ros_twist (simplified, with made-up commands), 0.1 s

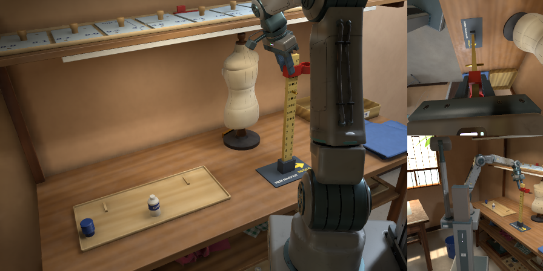R 107 -529 1190, -33 -23 -92, 56 -83 1, 27. Base. Camera 216 526 1533, 14 -86 -48, -99 -13 -6

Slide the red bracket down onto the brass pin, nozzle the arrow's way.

twist: {linear: {x: -0.009, y: -0.015, z: -0.108}, angular: {x: 0.00, y: 0.00, z: 0.00}}
gripper: {position: 0.017}
cmd_vel: {linear: {x: 0.000, y: 0.000}, angular: {z: 0.00}}
